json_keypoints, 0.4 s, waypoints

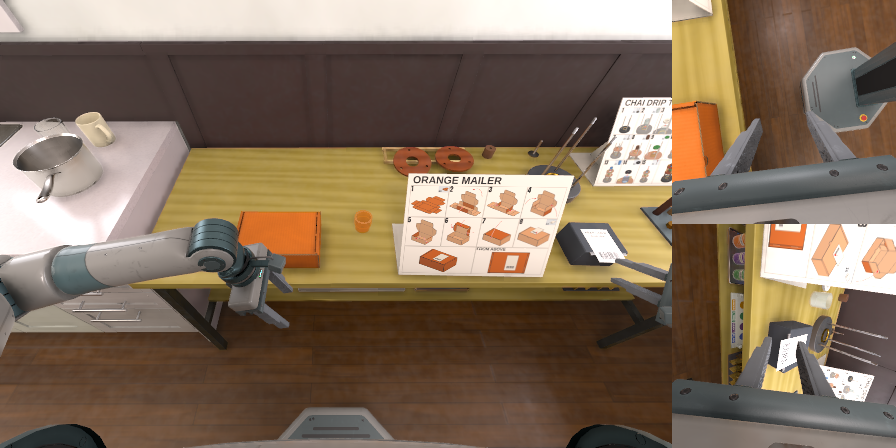R 488 -711 931, 77 -2 -64, 64 -2 77, 40. L 398 117 938, 0 -31 -95, -100 1 0, 72. Base. Head 0 52. Camera 129 -2 1585, 62 0 -79, 0 -100 0
{"right": {"points": [395.8, -707.9, 1008.1, 468.9, -710.0, 908.4, 507.1, -711.2, 954.2]}, "left": {"points": [397.8, 153.9, 1052.3, 351.8, 117.2, 938.1, 443.5, 116.7, 938.1]}, "base": [0.0, 0.0, 0.000], "head": [0.000, 0.906]}

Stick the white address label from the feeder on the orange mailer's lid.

{"right": {"points": [395.4, -761.3, 1009.0, 471.3, -763.9, 911.5, 508.1, -765.4, 958.4]}, "left": {"points": [397.8, 154.1, 1052.2, 351.7, 117.3, 938.1, 443.5, 116.7, 938.1]}, "base": [-0.1, -0.1, 0.000]}
